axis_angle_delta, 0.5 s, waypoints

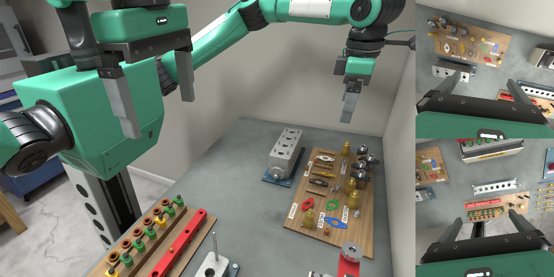R 465 -188 474, 0 0 -100, 0 -100 0, 110. L 688 197 349, -5 3 -100, 2 -100 -3, 110. Base. Camera 674 -411 592, -47 73 -50, 87 49 -9

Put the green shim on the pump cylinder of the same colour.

right position: 0.0 0.1 0.0; rotation: -0.72 -0.69 -0.09 0.1
left position: -7.0 7.9 -11.0; rotation: -0.45 -0.72 -0.53 4.2
base: 0.0 0.0 0.0
